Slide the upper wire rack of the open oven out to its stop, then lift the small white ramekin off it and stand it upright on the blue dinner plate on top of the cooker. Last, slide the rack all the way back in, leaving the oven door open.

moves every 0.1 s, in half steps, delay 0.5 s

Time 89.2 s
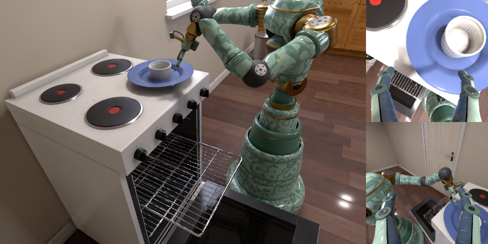C536 R513522512531522407405501469083t500450596i500549597e528568559 L493585447452588503508501600083t500547596i500453596e556584417

L555576456t500492499i500512500
L553578458t500493499i500512500
L553578458t500493500i500512500
L553576458t500492500i500512500
L556576458t500492500i500510500
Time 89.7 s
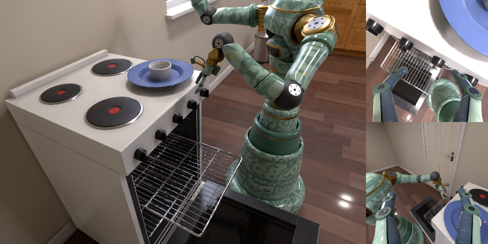C536 R513522512531522407405501469083t500450596i500549597e528568559 L509603432452588504508500600054t500536597i500471597e577595401

L556578458t500488500i500505500
L553578458t500488500i500504500
L553576458t500488500
L555576459t500497499i500507498
L555576459t500490495i500518490
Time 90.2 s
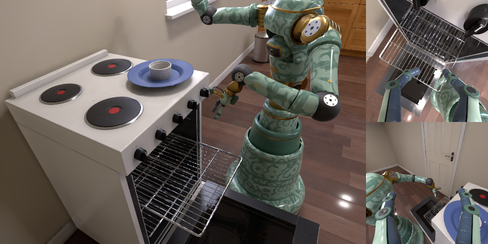C536 R513522512531522407405501469083t500450596i500549597e528568558 L524625420452588504508500600025t500524596i500488597e601598393

L550572460t500497499i500504498
L546564464t500489496i500512493
L537550472499500499500t500489495i500511493
L525534483t500501502i500492504
L513516491i500492504
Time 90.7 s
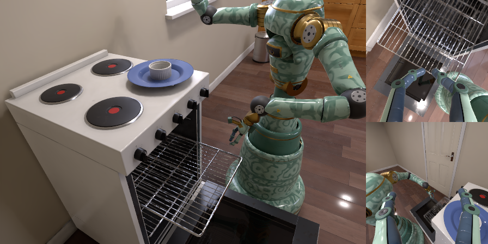C536 R513522512531522407405501469083t500450596i500549597e528568558 L538647408453588504509500600001t500510595i500498594e617593390

hold
L501498501
hold
hold
hold
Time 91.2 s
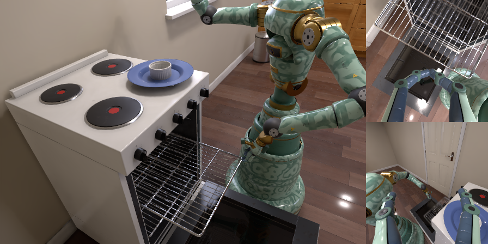C536 R513522512531522407405501469083t500450596i500549597e528568558 L546659401453588504509501600001t500508596i500496596e622592390

L500498503
L498496504
hold
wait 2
R501504501 L503504500
R501514501e497516497 L503514500e501524504
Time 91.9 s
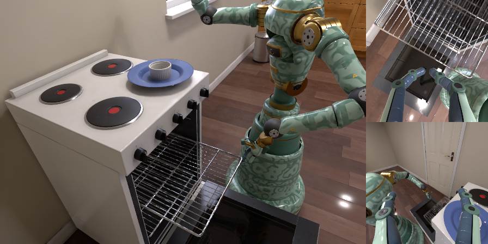C536 R513522512531522407405501469083t500450596i500549597e528568558 L546659402453588504509501600005t500509596i500493597e622592390

R501528501e495530497 L501528501e505542506
R500540500e495544497 L501540501501500499500e504554507
R501550501e496552501 L501548501e502560509
R501552501e496554501 L501550501e502560509
R501542501e494546500 L503542500e501550504
R503540500e493544498 L503540500e501548504
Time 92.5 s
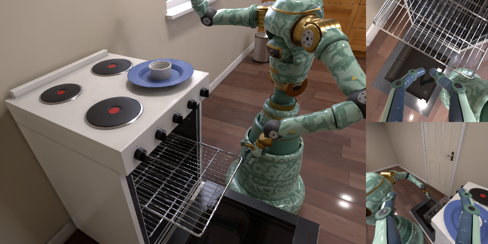C536 R513526512531522407405501469083t500450596i500549597e527572558 L546663402453588504509500600005t500509596i500493597e622597391

R504540502500500500500e493546498 L501540501e501550504
R504540502e493544498 L501540501e501548504
R504536502e493540498 L501536501e501546504
R504536502e493540498 L500536500e503548506
R504532502e492538497 L500532500e505548506
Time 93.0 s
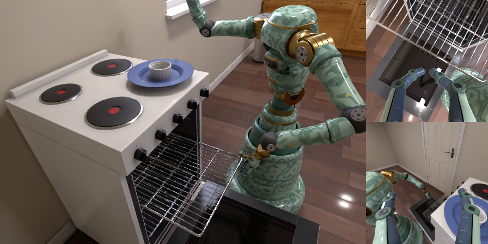C536 R512539512531522407405501469083t500450596i500549597e526586559 L546676402454589504509500600005t500509596i500493597e623612393

R504520502e490526495 L501518501e505540503
L501504501499500501500e505524506
Le503510506
L503500500
hold
